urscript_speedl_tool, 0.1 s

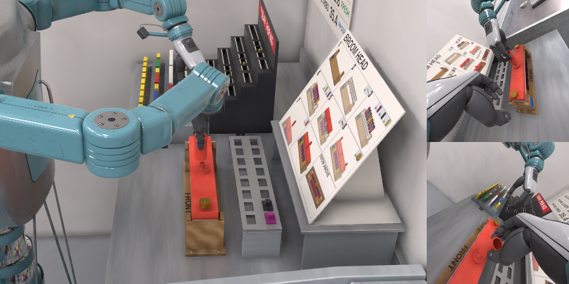R -18 711 1175, 0 100 1, 0 -1 100, 23, tips 15 27 124, 25 65 125, 6 65 125. L -46 686 1371, 0 100 0, -66 0 75, 40, tips 15 -19 124, 24 -74 125, 6 -74 125. Base. Camera 899, 1 52 85, 100 -2 0

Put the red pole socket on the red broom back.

speedl(in_tool([-0.006, -0.005, 0.009, 0.01, -0.02, -0.04]), a=5) # right
rq_move(233) # right
set_thumb([0.000, 0.000, 0.000]) # right
set_index([0.000, 0.000, 0.000]) # right
set_middle([0.000, 0.000, 0.000]) # right
speedl(in_tool([0.000, 0.000, 0.000, 0.00, 0.00, 0.00]), a=5) # left
rq_move(149) # left
set_thumb([0.000, 0.000, 0.000]) # left
set_index([0.000, 0.000, 0.000]) # left
set_middle([0.000, 0.000, 0.000]) # left
set_base([0.000, 0.000, 0.00])
